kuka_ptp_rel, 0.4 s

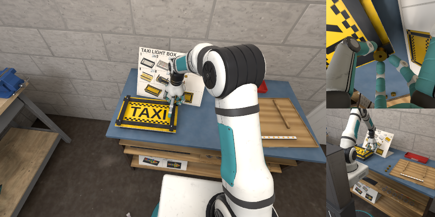R joints -21 39 93 0 48 101, 604 215 88, 1 0 -100, 18 -98 0, 31, tips 0 -24 147, 113 -37 129, 14 20 146, -14 19 146, -111 -36 131. Torso joints 718. Base. Head 8 53. Camera 16 199 796, 59 8 -80, 14 -99 0

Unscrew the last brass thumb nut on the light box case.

PTP_REL {A1 0.00, A2 0.04, A3 -0.03, A4 0.08, A5 0.08, A6 -0.09}
GRIP(22.3)
SET_thumb({thumb_x 0.0, thumb_y 5.1, thumb_z 0.0})
SET_middle({middle_x -2.5, middle_y -3.3, middle_z -0.2})
SET_ring({ring_x 2.1, ring_y -4.0, ring_z -0.1})
